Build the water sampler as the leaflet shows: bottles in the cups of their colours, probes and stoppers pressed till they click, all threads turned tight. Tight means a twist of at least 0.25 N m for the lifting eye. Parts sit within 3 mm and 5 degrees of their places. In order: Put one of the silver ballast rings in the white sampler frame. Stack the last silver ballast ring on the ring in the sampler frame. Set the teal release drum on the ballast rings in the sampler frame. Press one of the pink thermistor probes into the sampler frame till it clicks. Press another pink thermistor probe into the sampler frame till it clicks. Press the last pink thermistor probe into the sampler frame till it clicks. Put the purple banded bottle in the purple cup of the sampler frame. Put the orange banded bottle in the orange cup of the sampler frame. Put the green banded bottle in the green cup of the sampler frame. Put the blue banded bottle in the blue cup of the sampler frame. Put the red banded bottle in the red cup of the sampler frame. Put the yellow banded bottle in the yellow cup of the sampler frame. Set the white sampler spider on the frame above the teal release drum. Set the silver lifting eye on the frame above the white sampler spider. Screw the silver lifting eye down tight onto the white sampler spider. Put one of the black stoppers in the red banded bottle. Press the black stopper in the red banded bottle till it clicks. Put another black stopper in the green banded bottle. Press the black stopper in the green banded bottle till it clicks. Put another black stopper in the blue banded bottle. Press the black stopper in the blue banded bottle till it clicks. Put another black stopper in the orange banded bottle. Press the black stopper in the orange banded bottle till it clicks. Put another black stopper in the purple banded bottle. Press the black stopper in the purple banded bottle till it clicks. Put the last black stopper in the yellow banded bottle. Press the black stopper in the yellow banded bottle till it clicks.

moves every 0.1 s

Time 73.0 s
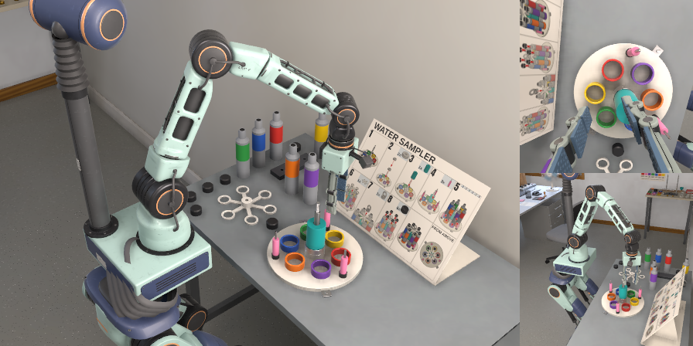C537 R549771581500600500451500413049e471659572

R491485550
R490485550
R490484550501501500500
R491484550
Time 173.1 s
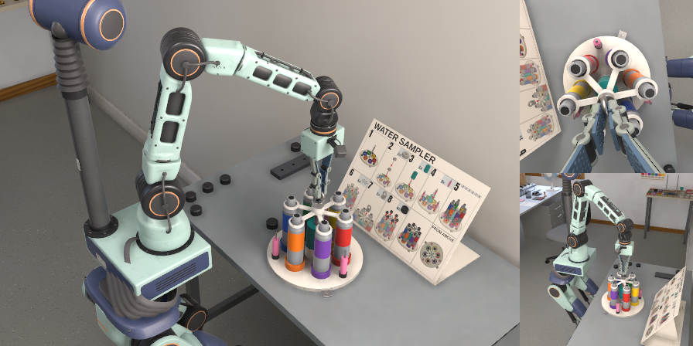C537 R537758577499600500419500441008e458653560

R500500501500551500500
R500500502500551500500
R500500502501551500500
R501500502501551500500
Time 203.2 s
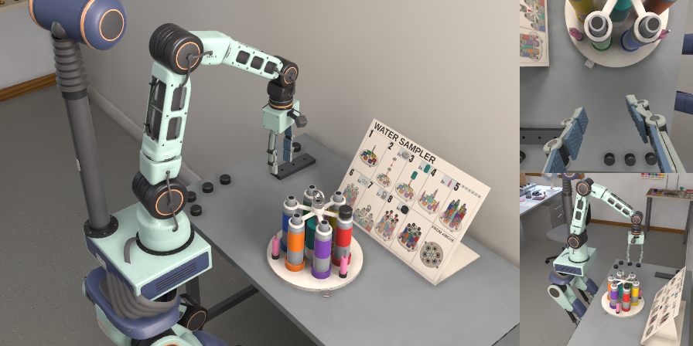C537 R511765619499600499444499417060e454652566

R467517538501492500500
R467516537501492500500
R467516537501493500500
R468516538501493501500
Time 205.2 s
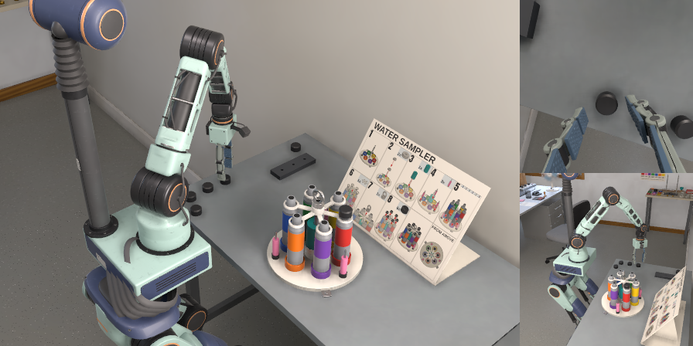C537 R469807664500600499472499404060e464670604

R499521500
R500517500500499500500
R500510499
R500503500
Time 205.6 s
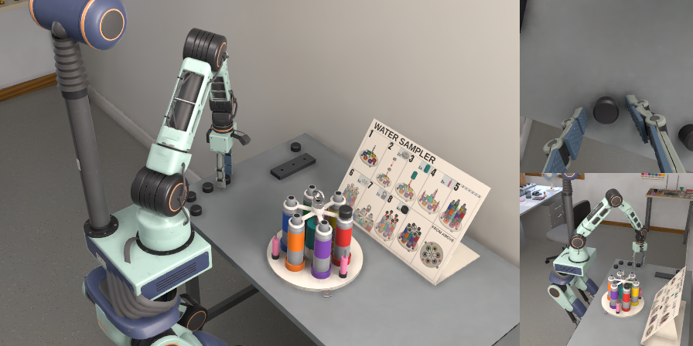C537 R469813664500600499473499404060e465674608

hold
R500500500500500500460
R500500500500500500460
R500500500500500500460
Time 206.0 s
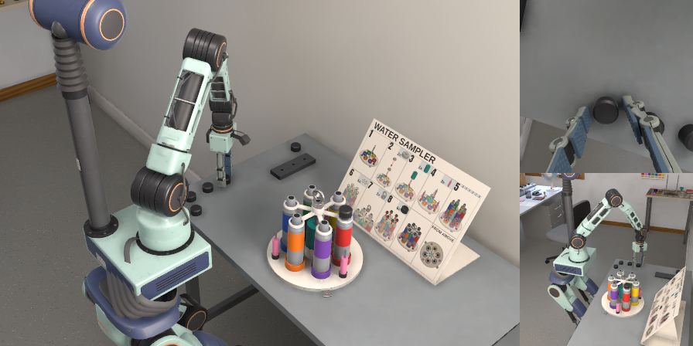C537 R469813664500600499473499404044e465674608

R500500500500500500460
R500500500500500500462
hold
hold
hold
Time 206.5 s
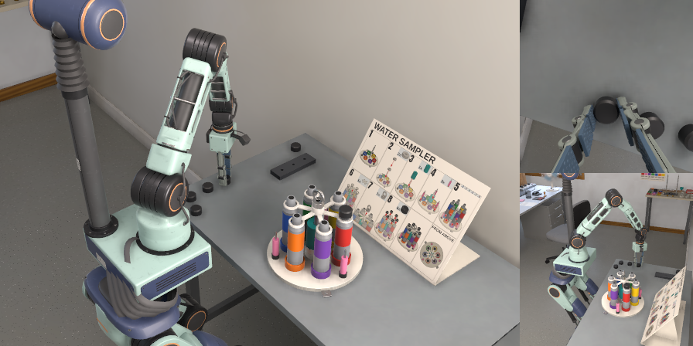C537 R469813664500600499473499404034e465674608

R501489499
R503478497
R510470489
R518468480
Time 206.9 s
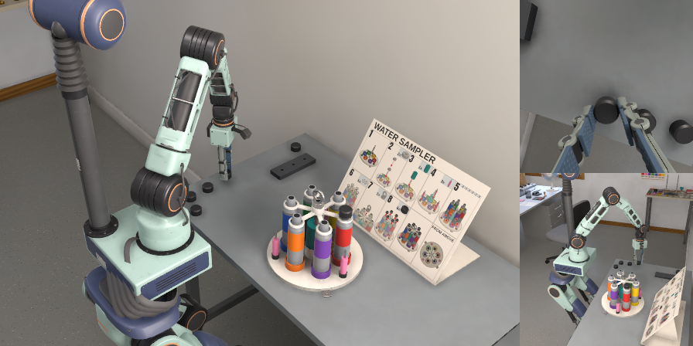C537 R470806663500600500473499404034e464669602

R525470473
R529473469
R532475467e503485466
R531476466499499500500
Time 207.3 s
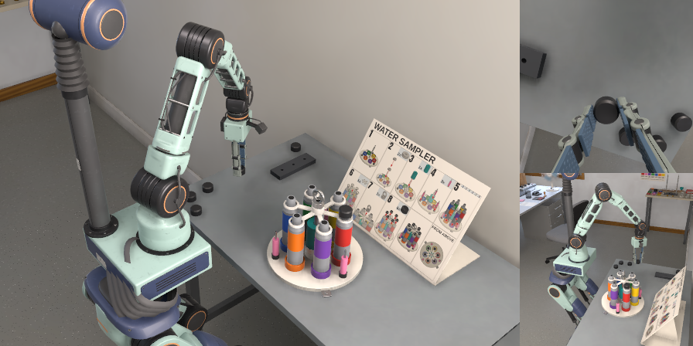C537 R483792649499600500473500404034e465661587

R531477466
R531477466
R531476466
R531476467
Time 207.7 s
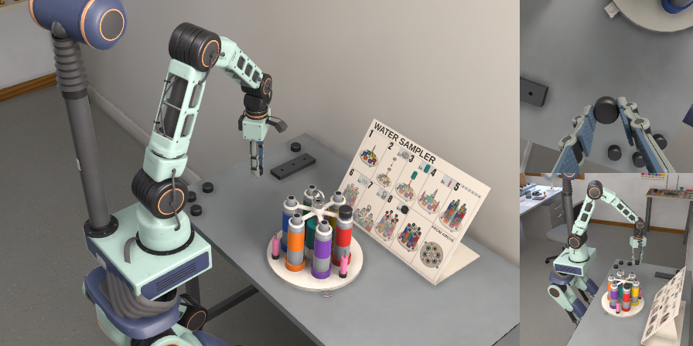C537 R496783636499600500474500403034e462656575

R531477467
R531477466499499500500
R531476466
R531476467
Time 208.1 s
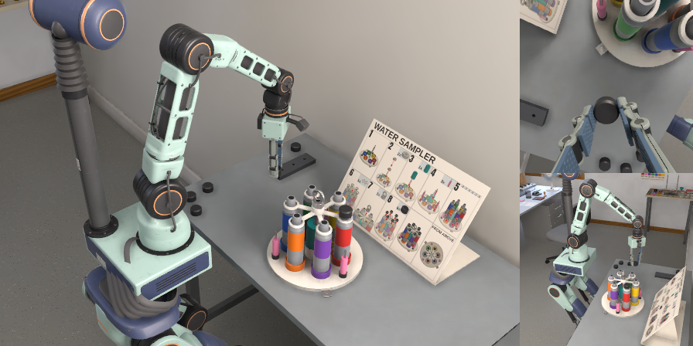C537 R511771620499600500475500403034e459654567

R531476466
R531477466
R530478467
R529481468500499499500
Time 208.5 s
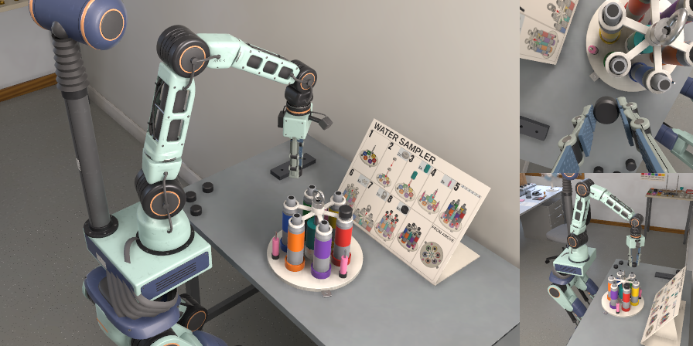C537 R525761606499600501475500403034e458653563

R525489473
R520498478
R513508487499500500500
R507513494
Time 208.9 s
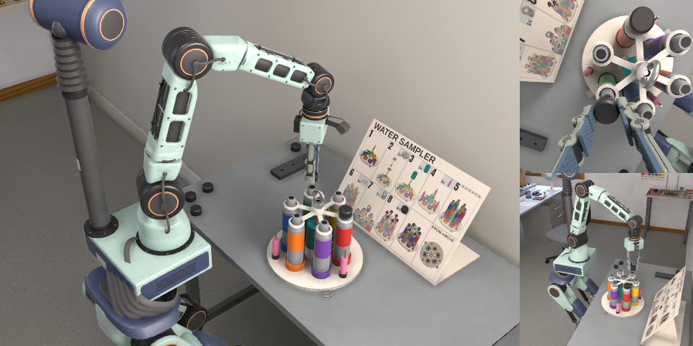C537 R533759597499600501476501403034e461653562

R502510498
hold
R500500500
hold
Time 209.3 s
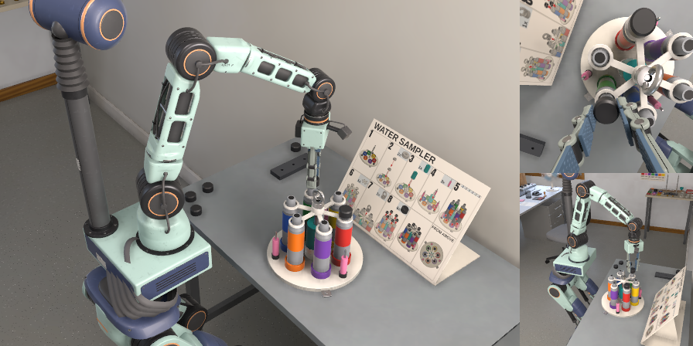C537 R534762596499600500476500403034e462654562

hold
R499504500
R499507501
R499508501
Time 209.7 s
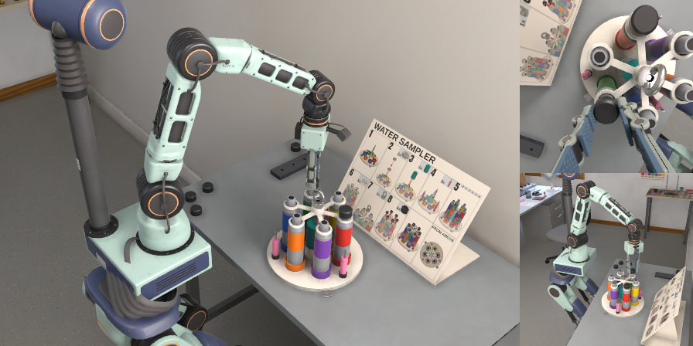C537 R534764596499600500476500403034e462654562

R500507500
R500507500
R500507500
R500506500
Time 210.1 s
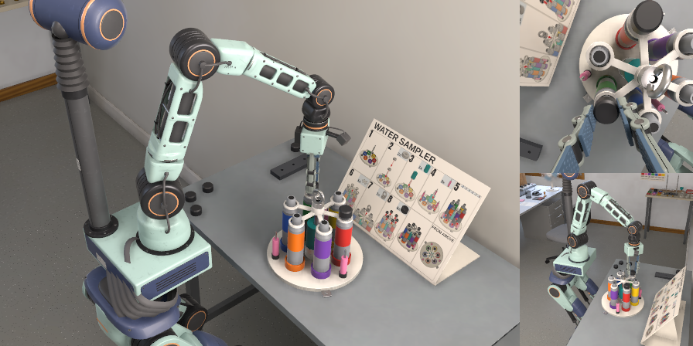C537 R534767596499600500476500403034e464654563

R500504500
hold
hold
R500500500500500500511
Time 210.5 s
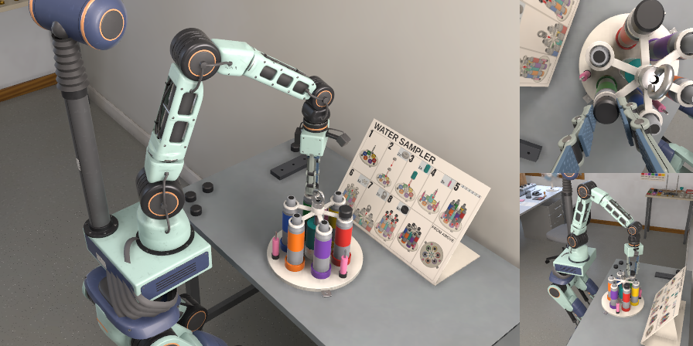C537 R534768596499600500476500403034e464655563

hold
hold
hold
R500499500
R500492500
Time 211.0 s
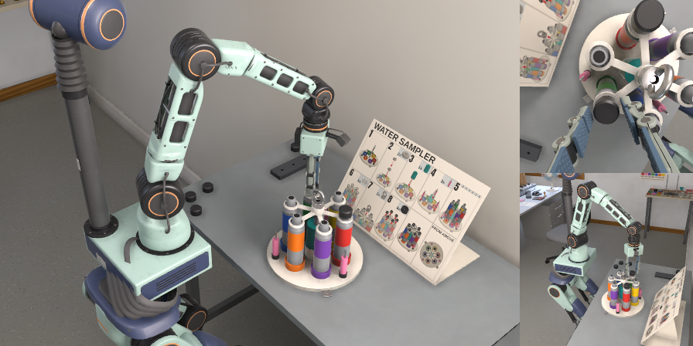C537 R534768596499600500476500403045e464654563

R500486500
R500488500
R500494500
R500498500
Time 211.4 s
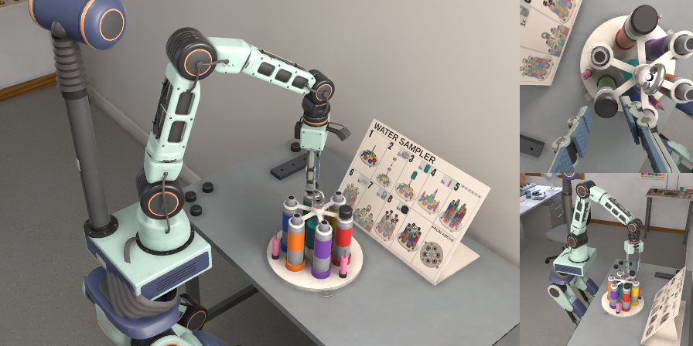C537 R534763596499600500476500403045e462654562

hold
R500500500500500500469
R500500500
hold
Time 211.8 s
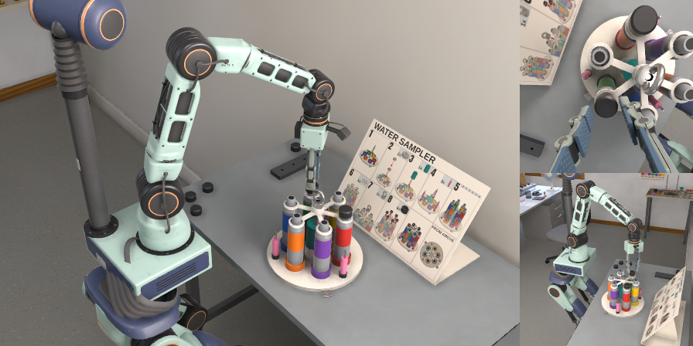C537 R534763596499600500476500403036e462654562

hold
hold
hold
hold
R500503500
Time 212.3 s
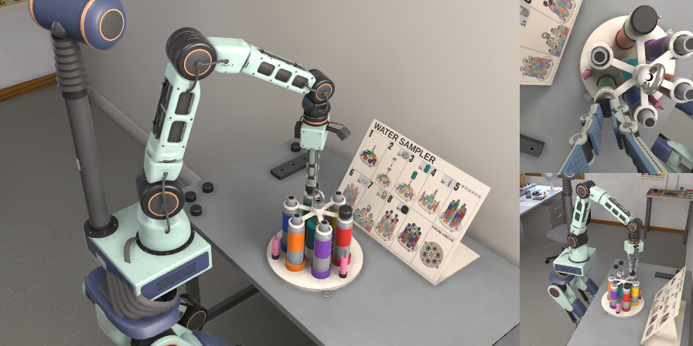C537 R534763596499600500476500403014e462654562

R500507500
R500510500
R500511500
R500514500
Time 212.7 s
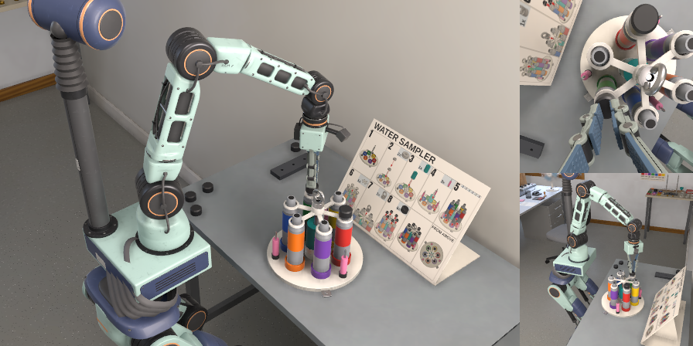C537 R534764596500600501476501403014e462654563

R500517500
hold
hold
R499501501
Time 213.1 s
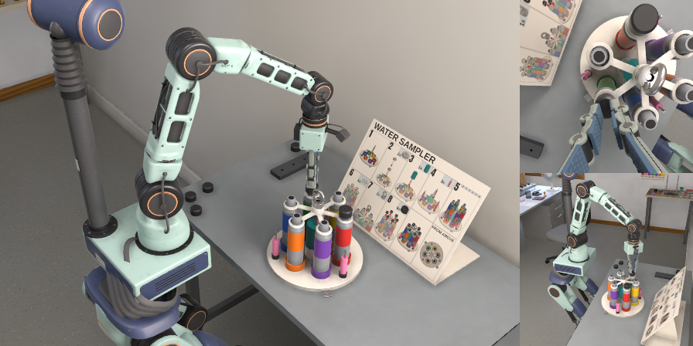C537 R534764596500600500476500403014e463654563

R496489503
R488487509
R479495515
R472507522
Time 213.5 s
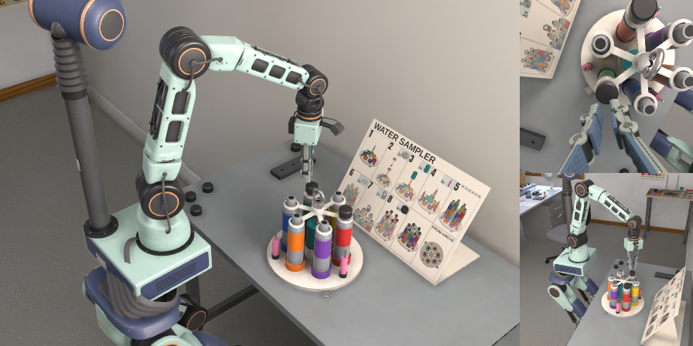C537 R529761600500600500476500403014e458653562

R468513525500500500540
R463515528500500500540
R462516529500501500540
R461516530500501500533
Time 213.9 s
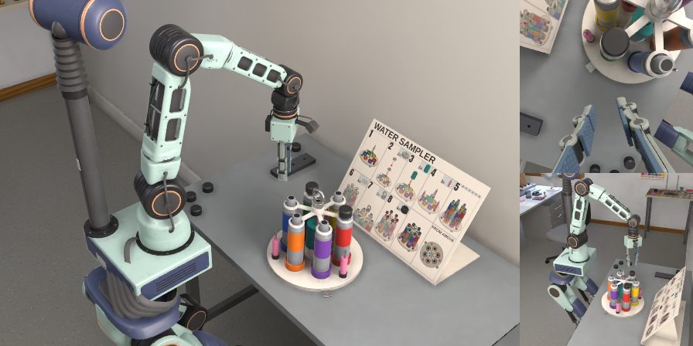C537 R513767611500600500475500403040e454652564

R462516529
R462517530
R462517529
R461516529501501501500
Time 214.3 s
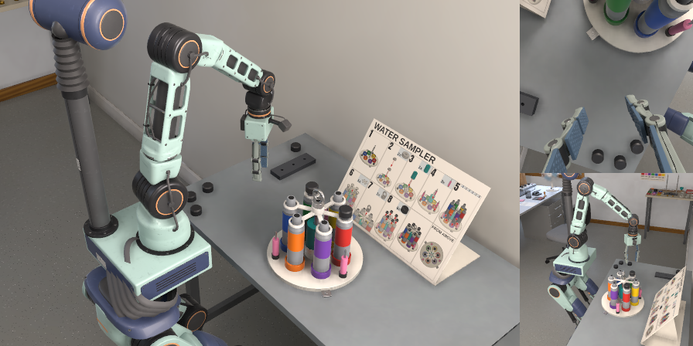C537 R496775624500600499475499403059e453652567

R462516530
R462516530
R461517530e509505517
R461517530
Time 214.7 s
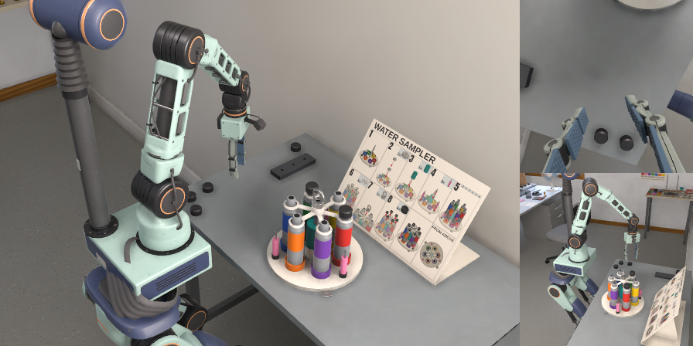C537 R479782637500600499474499403059e455654574

R462518529501501501500
R463521529
R466524527
R471529523
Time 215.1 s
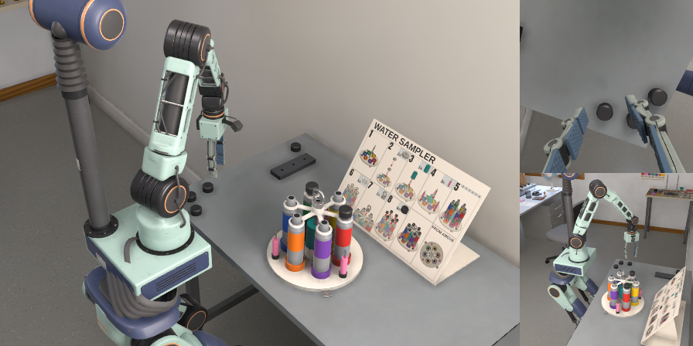C537 R464790647500600499473499404059e458659586

R478531516
R487528509
R494521504
R498512501
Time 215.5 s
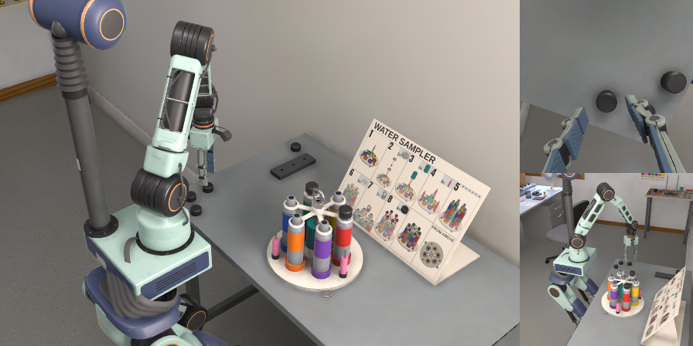C537 R456803653500600499473499404059e459664598

hold
hold
hold
R500509500500501500500
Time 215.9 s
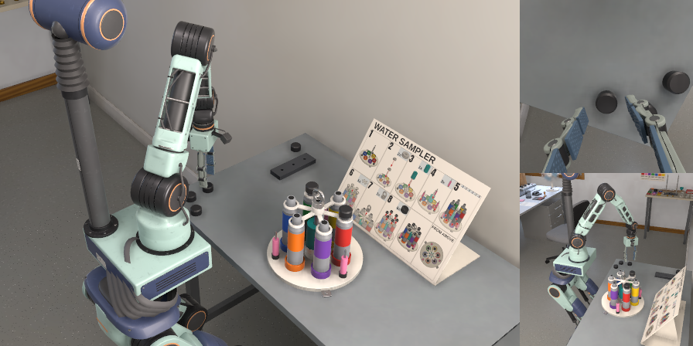C537 R456804653499600499473499404059e459665598

R500518500
R500521500
R500517500
R500509500
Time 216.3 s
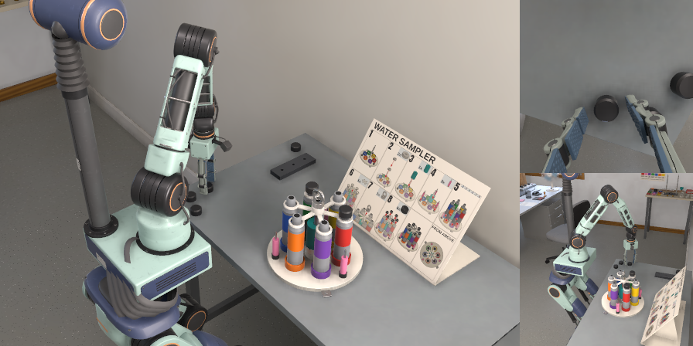C537 R456812653499600499472499404059e460668604

R500503500
hold
R500500500500500500460
R500500500500500500460
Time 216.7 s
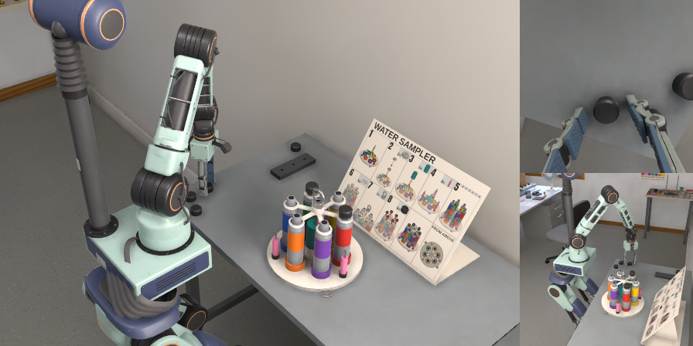C537 R456813653500600499473499404056e460669604

R500500500500500501460
R500500500500500500460
R500500500500500500460
R500500500
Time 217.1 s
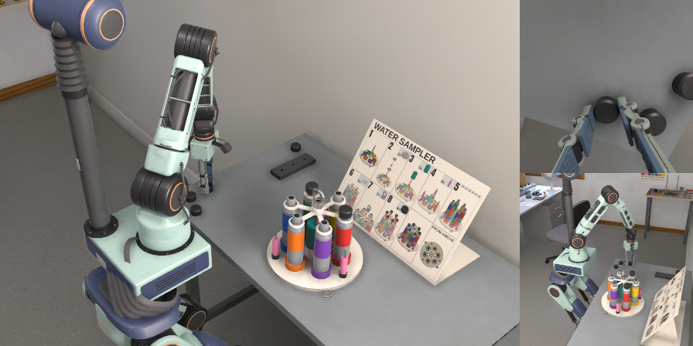C537 R456812653499600499473499404034e460669604

hold
hold
hold
R501489499
R503478497
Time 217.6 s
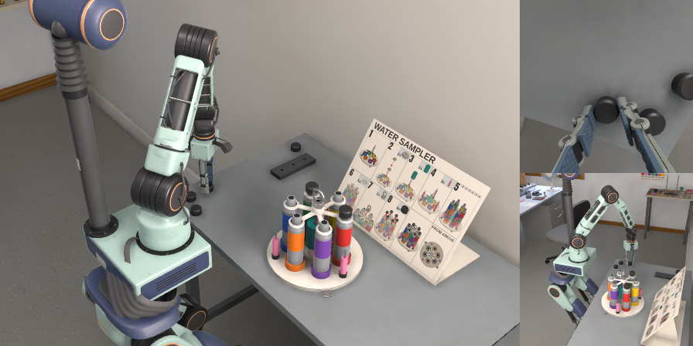C537 R456811653499600499473499404034e460668603

R510471489
R518469480
R525469472
R528473468499499500500
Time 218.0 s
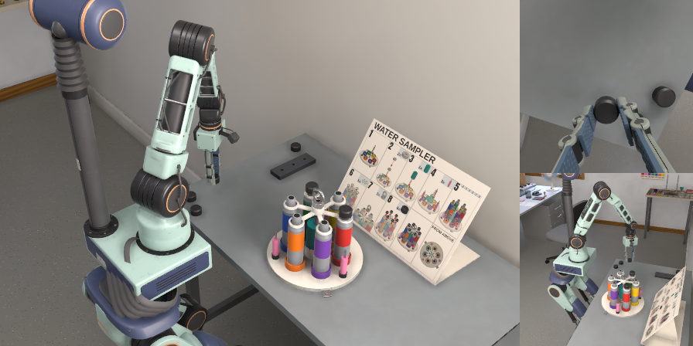C537 R463798645499600500473500404034e459660588

R531475466
R530476466
R531476465
R531477465
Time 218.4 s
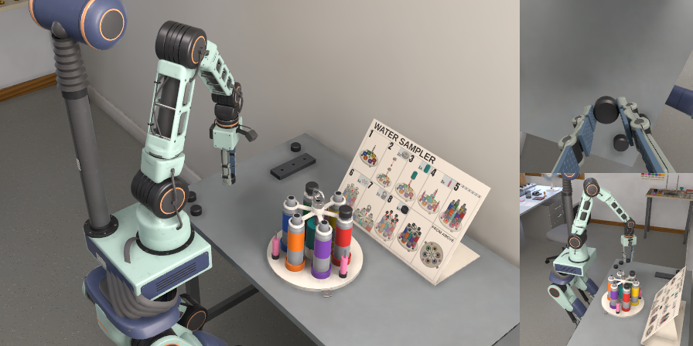C537 R477787631499600500473500404034e454654573

R531477465499499500500
R530476466
R530476466
R530477466
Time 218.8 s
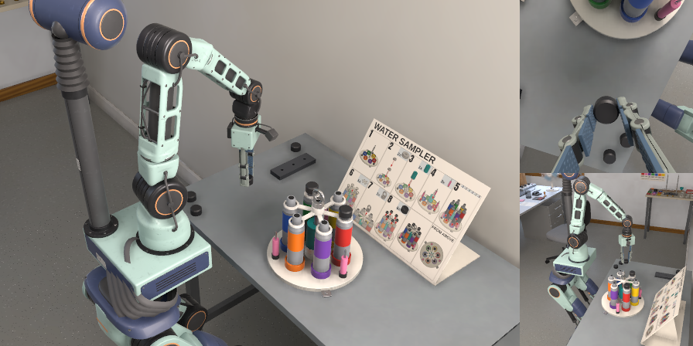C537 R490776616498600501474500403034e447651562

R531477466499499499500
R531476466
R531476466
R531477465499500500500
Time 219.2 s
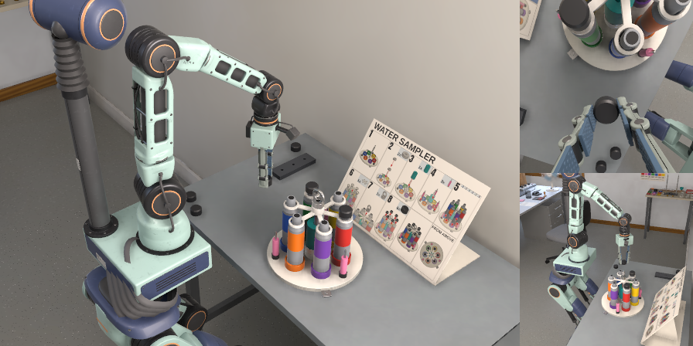C537 R504766602499600501475501403034e442650557

R530479466
R529481468
R525488472
R520498478
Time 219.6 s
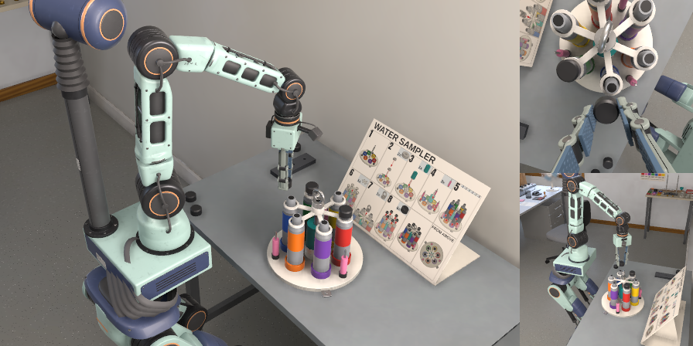C537 R515758589499600501475501403034e443650556

R513508486
R506513494
R502510498
hold
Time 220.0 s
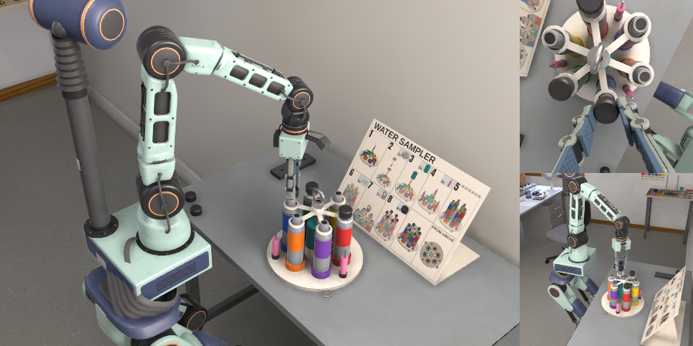C537 R520762584499600500475500403034e447651557

R499500500500499500500
hold
hold
R499504501
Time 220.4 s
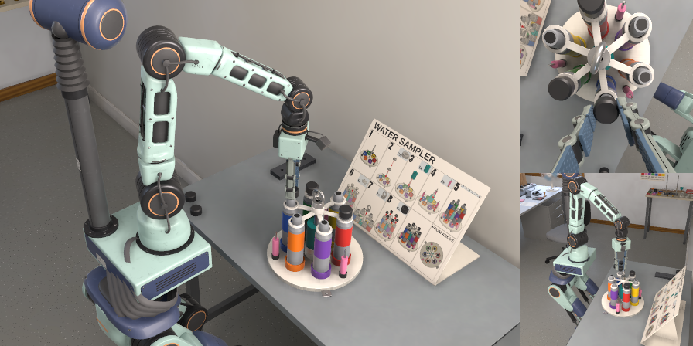C537 R520762584499600500476500403034e447651557

R498508501
R498509501
R499507501
R500506500
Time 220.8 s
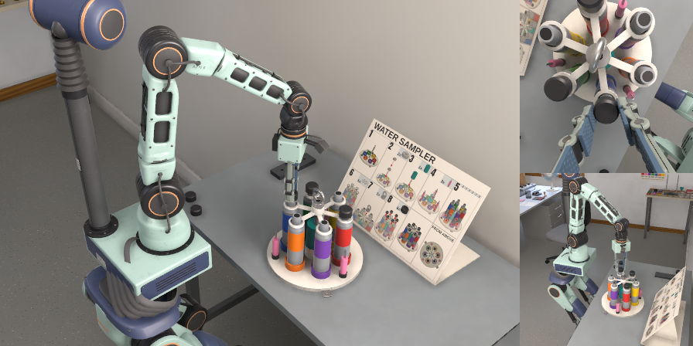C537 R519765585499600500476500403034e448651557

R500507500
R500506500501500500500
R500504500
hold
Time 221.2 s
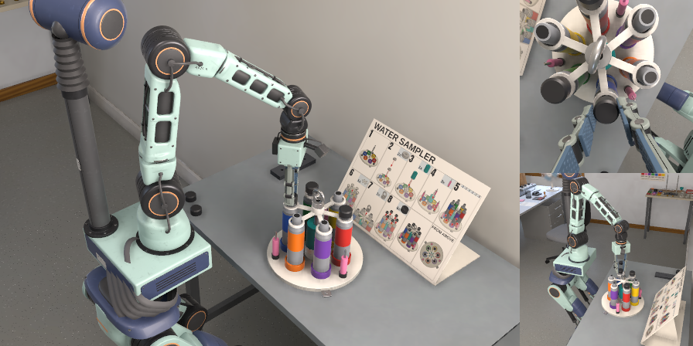C537 R519768585499600501476501403034e449651558

hold
R500501500500500500511
hold
hold
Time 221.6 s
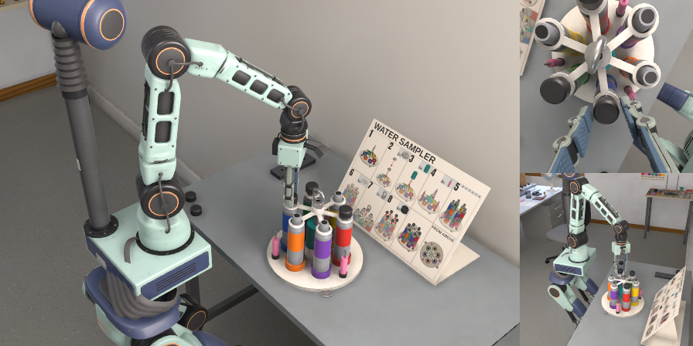C537 R519768585499600501476501403045e449651558

hold
R500498500
R500491500
R500485500
